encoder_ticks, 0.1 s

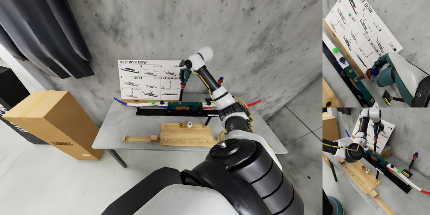R joints 26 57 95 49 -83 16, 496 -538 343, 0 0 -100, 97 -23 0, 18, tips 15 30 124, 24 64 126, 6 64 125, -10 40 66, -21 39 59. Torso joints 442. Base. Head -34 47. Camera 58 -51 756, 56 -38 -73, -57 -82 0
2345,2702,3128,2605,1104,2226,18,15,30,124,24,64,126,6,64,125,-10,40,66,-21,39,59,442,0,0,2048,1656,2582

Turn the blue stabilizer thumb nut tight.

2347,2698,3127,2595,1099,2235,1,18,56,114,22,52,122,5,52,120,-10,40,63,-21,39,56,442,0,0,2048,1656,2582
